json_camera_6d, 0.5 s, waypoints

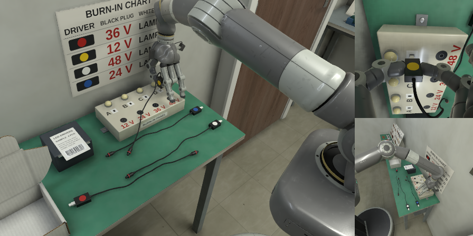R -64 -130 1139, -12 82 56, 66 49 -57, 20, tips 0 -24 157, 30 94 176, 0 19 160, -30 104 173. Base. Camera 754, 8 -74 -67
{"arm": {"position": [-0.064, -0.130, 1.139], "rotation": [0.740, -0.303, 0.600, 0.661, 0.490, -0.568], "gripper": 0.020, "thumb": [0.000, -0.024, 0.157], "index": [0.030, 0.094, 0.176], "middle": [0.000, 0.019, 0.160], "ring": [-0.030, 0.104, 0.173]}, "base": [0.000, 0.000, 0.000]}

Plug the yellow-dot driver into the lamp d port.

{"arm": {"position": [-0.064, -0.120, 1.149], "rotation": [0.741, -0.302, 0.600, 0.661, 0.490, -0.569], "gripper": 0.006, "thumb": [0.000, -0.013, 0.151], "index": [0.030, 0.094, 0.176], "middle": [0.000, 0.000, 0.150], "ring": [-0.030, 0.108, 0.170]}, "base": [0.001, 0.000, 0.000]}
